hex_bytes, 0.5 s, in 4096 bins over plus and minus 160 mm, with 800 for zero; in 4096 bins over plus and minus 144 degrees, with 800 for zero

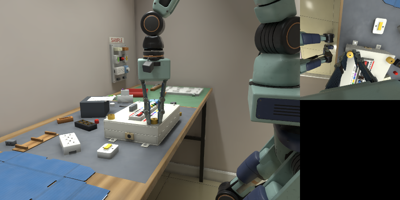R 10 220 686, 0 100 1, -100 0 -6, 23. Base. Camera 1093, 0 23 97, 100 2 0

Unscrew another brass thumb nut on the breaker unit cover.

8098097FF7FE800477E94800800800
